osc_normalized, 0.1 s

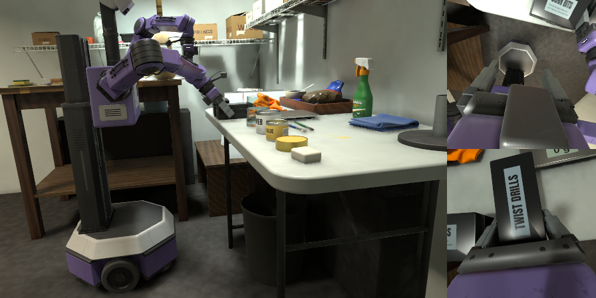R 517 -199 766, 61 0 -79, 1 -100 1, 84. L 380 0 936, 0 0 -100, 0 -100 0, 94. Camera 258 -1555 952, 16 96 -24, 98 -18 -4

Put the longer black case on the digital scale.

[0.000, 0.000, 0.000, 0.000, 0.000, 0.000, -0.65, 0.000, 0.000, 0.000, 0.000, 0.000, 0.000, -1.00]
